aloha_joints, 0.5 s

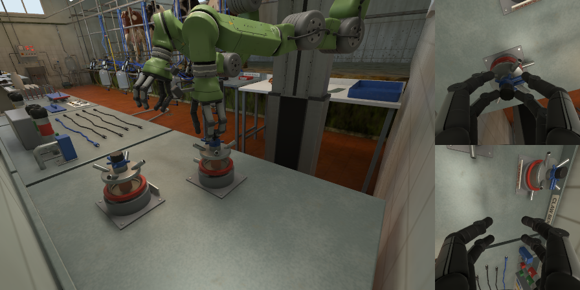R joints 5 -12 60 76 44 -124 35, 568 -236 214, 40 -3 -92, 92 7 39, 49, tips 18 -32 146, 18 32 146, -18 33 146, -18 -33 147. L joints -23 9 74 15 42 -122 135, 546 -4 168, 0 0 -100, -34 -94 0, 46, tips 19 31 147, 18 -30 147, -18 -20 145, -18 20 145. Torso joints 825. Base. Camera 928 365 383, -67 -60 -44, -65 76 -4
[-0.406, 0.156, 1.296, 0.269, 0.737, -2.126, 2.361, 0.36, 0.019, 0.031, 0.147, 0.018, -0.030, 0.147, -0.018, -0.020, 0.145, -0.018, 0.020, 0.145, 0.079, -0.214, 1.039, 1.326, 0.760, -2.164, 0.608, 0.39, 0.018, -0.032, 0.146, 0.018, 0.032, 0.146, -0.018, 0.033, 0.146, -0.018, -0.033, 0.147, 0.825, 0.000, 0.000, 0.000]

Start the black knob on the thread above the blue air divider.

[-0.405, 0.153, 1.278, 0.275, 0.725, -2.106, 2.348, 0.36, 0.019, 0.031, 0.147, 0.018, -0.031, 0.147, -0.018, -0.006, 0.140, -0.018, 0.005, 0.140, 0.079, -0.215, 1.039, 1.326, 0.760, -2.164, 0.608, 0.39, 0.018, -0.032, 0.146, 0.018, 0.032, 0.146, -0.018, 0.034, 0.146, -0.018, -0.033, 0.146, 0.825, 0.000, 0.000, 0.000]
